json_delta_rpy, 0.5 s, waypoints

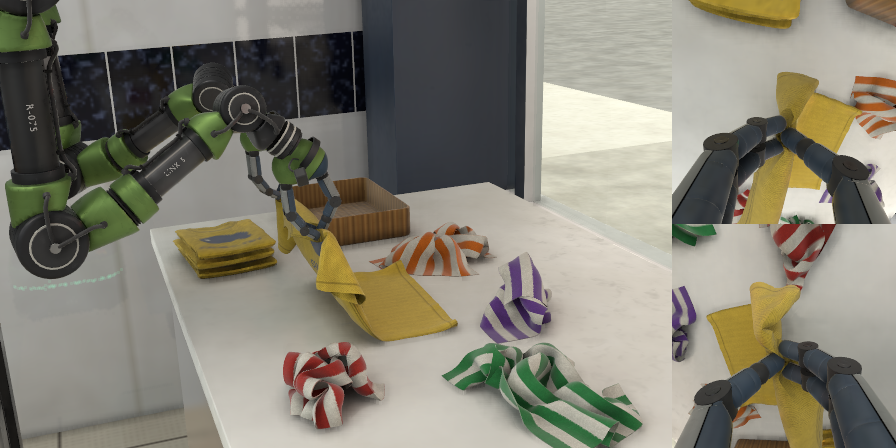R 483 -182 209, 18 0 -98, -97 14 -18, 0, tips 0 -8 145, 12 4 147, -12 4 146. L 482 87 208, 17 0 -98, 97 14 17, 0, tips 0 6 145, 12 -6 147, -12 -6 146. Base. Camera 137 -1485 644, 27 91 -30, 95 -30 -5

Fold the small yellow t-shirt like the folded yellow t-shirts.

{"right": {"position": {"x": -49.3, "y": 1.5, "z": -44.7}, "rotation": {"roll": -0.1, "pitch": 6.9, "yaw": -0.1}, "thumb": {"thumb_x": 0.0, "thumb_y": 23.9, "thumb_z": -13.9}, "index": {"index_x": 0.0, "index_y": -19.8, "index_z": -10.9}, "middle": {"middle_x": 0.0, "middle_y": -17.6, "middle_z": -8.9}}, "left": {"position": {"x": -48.5, "y": 2.8, "z": -44.9}, "rotation": {"roll": 0.4, "pitch": 6.6, "yaw": -0.5}, "thumb": {"thumb_x": 0.0, "thumb_y": -24.7, "thumb_z": -14.8}, "index": {"index_x": 0.0, "index_y": 21.5, "index_z": -11.1}, "middle": {"middle_x": 0.0, "middle_y": 18.1, "middle_z": -9.2}}}
